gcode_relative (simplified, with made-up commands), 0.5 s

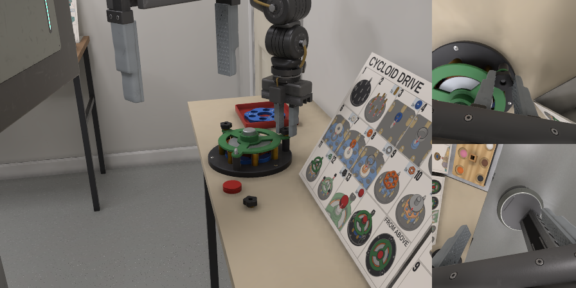R 394 -204 377, 0 0 -100, -66 -76 0, 110. L 505 442 68, 0 0 -100, 80 -60 0, 26. Base. Camera 491 -701 511, -12 91 -38, 99 11 -5

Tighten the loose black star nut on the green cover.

T2 G91 G1 X-1.2 Y-1.0 Z-0.3 A-0.1 B0.0 C-60.1 S0.3
